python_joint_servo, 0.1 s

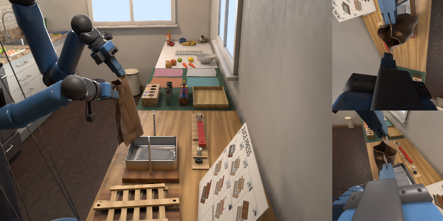R joints 4 -3 119 59 -85 -74, 480 -50 333, 35 83 -42, 93 -27 24, 2. L joints -33 14 130 -21 -114 -102, 492 38 392, 55 3 -83, -72 52 -46, 3. Torso joints 842. Base. Camera 702 -1071 709, -3 92 -40, 100 2 -3
right.servo_j([0.064, -0.048, 2.073, 1.030, -1.487, -1.283])
right.gripper.move(0.002)
left.servo_j([-0.572, 0.248, 2.261, -0.368, -1.988, -1.779])
left.gripper.move(0.003)
torso.move(0.842)
base.move(0.000, 0.000, 0.000)

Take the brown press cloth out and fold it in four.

right.servo_j([0.037, -0.058, 2.152, 0.938, -1.488, -1.241])
right.gripper.move(0.000)
left.servo_j([-0.537, 0.216, 2.303, -0.287, -1.963, -1.671])
left.gripper.move(0.000)
